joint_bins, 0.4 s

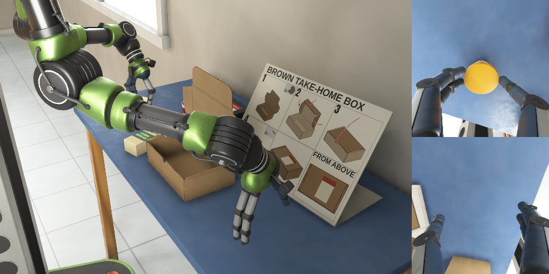R joints 36 6 78 43 -64 101, 502 -439 919, 11 -4 -99, -88 -47 -8, 126, tips 0 -75 146, 12 74 147, -12 74 147. L joints 41 -11 89 39 -84 79, 344 359 874, -1 2 -100, 58 -81 -2, 59, tips 0 41 145, 12 -34 147, -12 -36 146. Torso joints 838. Base. Camera 195 -1121 1528, 22 84 -49, 97 -26 -1

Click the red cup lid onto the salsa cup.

128 128 128 128 128 128 255 128 128 128 128 128 128 128 128 128 127 129 137 128 126 141 161 128 133 129 128 118 128 128 121 128 128 128 128 128
